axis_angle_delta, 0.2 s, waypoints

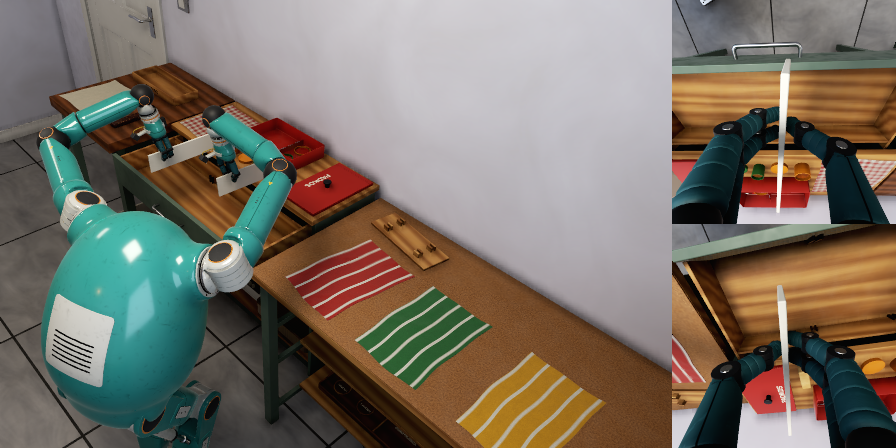R 538 55 986, 18 -9 -98, 45 89 0, 0, tips 0 -8 145, 12 8 146, -12 8 146. L 545 333 983, 18 -9 -98, 42 91 0, 0, tips 0 8 145, 12 -8 147, -12 -9 146. Base. Camera -822 -915 2082, 73 32 -61, 43 -90 5

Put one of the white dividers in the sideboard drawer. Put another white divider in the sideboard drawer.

right position: 0.0 -0.1 0.0; rotation: 0.07 -0.25 0.97 0.9; thumb: 0.0 2.7 -1.7; index: 0.0 -2.2 -1.2; middle: 0.0 -2.4 -1.3
left position: 0.0 -0.1 0.0; rotation: 0.18 0.02 -0.98 0.8; thumb: 0.0 -2.7 -1.7; index: 0.0 2.4 -1.3; middle: 0.0 2.2 -1.2
base: -0.1 2.5 2.0
